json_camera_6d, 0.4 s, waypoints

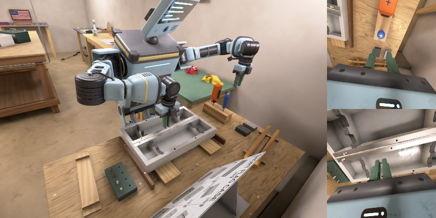R 14 78 809, -6 84 54, 81 -27 52, 8. L 438 -146 964, -7 84 53, 80 -27 53, 28. Base. Camera 643, 6 -84 -54
{"right": {"position": [0.014, 0.078, 0.809], "rotation": [-0.585, -0.465, 0.664, 0.809, -0.273, 0.521], "gripper": 0.008}, "left": {"position": [0.438, -0.146, 0.964], "rotation": [-0.593, -0.465, 0.658, 0.802, -0.269, 0.533], "gripper": 0.028}, "base": [0.000, 0.000, 0.000]}

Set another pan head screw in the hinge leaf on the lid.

{"right": {"position": [0.123, 0.025, 0.884], "rotation": [-0.586, -0.463, 0.665, 0.809, -0.278, 0.519], "gripper": 0.000}, "left": {"position": [0.438, -0.147, 0.964], "rotation": [-0.593, -0.465, 0.658, 0.802, -0.268, 0.533], "gripper": 0.028}, "base": [0.000, 0.000, 0.000]}
